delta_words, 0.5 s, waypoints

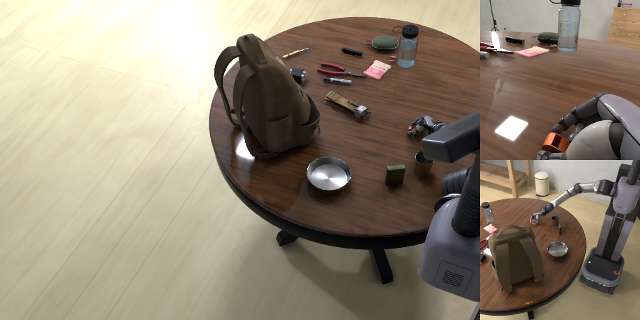R 472 1495 1391, -64 71 30, 42 0 91, 12, tips 13 22 105, 13 57 105, 5 37 62, -9 34 56. Camera 2268, -8 75 65, 99 11 0

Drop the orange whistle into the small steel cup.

R up 1 close 11t500507500i500494500m500500500r500500500
